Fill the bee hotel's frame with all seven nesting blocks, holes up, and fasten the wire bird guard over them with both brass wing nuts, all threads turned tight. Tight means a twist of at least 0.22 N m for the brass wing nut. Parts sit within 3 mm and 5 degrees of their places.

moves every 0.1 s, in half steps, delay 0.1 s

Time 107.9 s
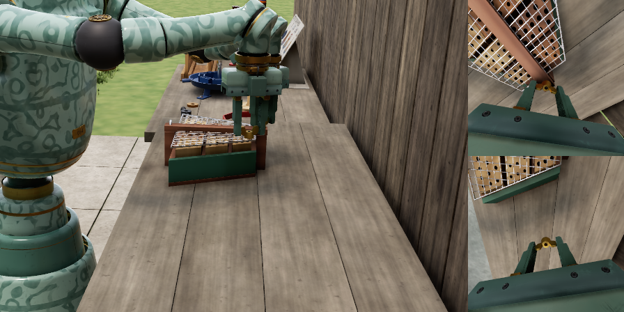C520 R511593549499600500596501529039e444544521 L520602600500600500584500554039e481567658

L500496500500590498500
L500496500500544498500
L500496500500512498510
L500496500500502498509
hold
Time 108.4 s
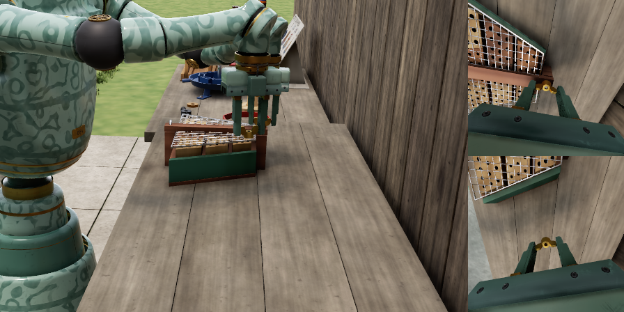C520 R510593550500600500596500529039e444544521 L520602600499600500600501493049e480570656

hold
L500500502500474500500
L500500502500430500500
L498498500500398500500
L498498500498386502500e506488511
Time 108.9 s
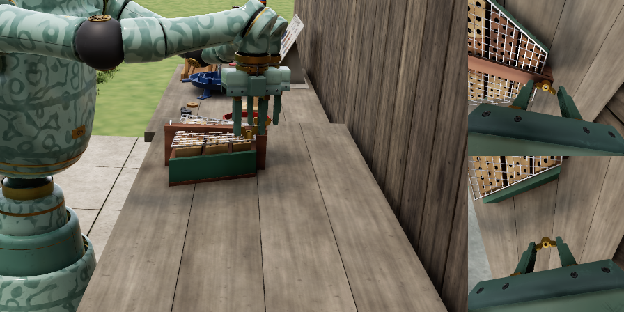C520 R510593549500600500596501529039e444545521 L520602600500600500599500516048e481568657

L498498500498384502500
L498500502500384502500
L500498502500386502500
L500498500500386502500
L498498500500386502500
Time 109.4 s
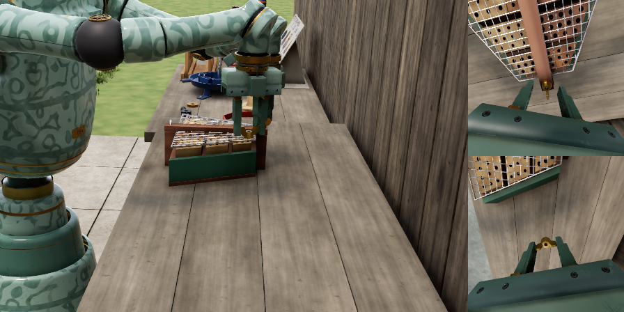C520 R510593549500600500596501529039e444544521 L520602600500600500534500594048e483564660

L498498500500386502500
L498498502500384502500
L500498502500384502500
L500498500500386502500
L498498500500386502500
